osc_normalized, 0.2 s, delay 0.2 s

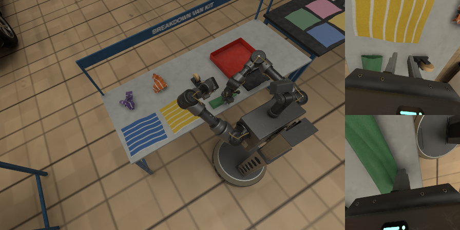R 398 18 16, 0 0 -100, -100 4 0, 0. L 514 207 146, 37 1 -93, 93 1 37, 28. Base. Camera -134 696 1407, 43 -15 -89, -48 -87 -9

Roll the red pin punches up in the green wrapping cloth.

[0.024, 0.001, 0.017, 0.000, 0.000, 0.000, 1.00, 0.000, 0.000, 0.000, 0.000, 0.000, 0.000, 0.49, 0.000, 0.000, 0.000]
